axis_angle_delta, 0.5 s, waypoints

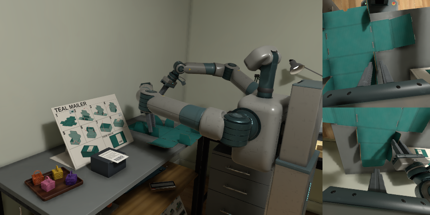R 773 -142 982, 42 31 -85, -15 95 27, 0. L 692 -11 825, -21 -3 -98, -17 99 0, 28. Camera -251 1096 1369, 60 -75 -27, -77 -63 5

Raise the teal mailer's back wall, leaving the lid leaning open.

right position: -1.8 0.7 1.2; rotation: 0.13 0.08 0.99 0.5
left position: -0.7 -0.1 0.4; rotation: 0.14 -0.99 -0.01 8.4; gripper: 0.0
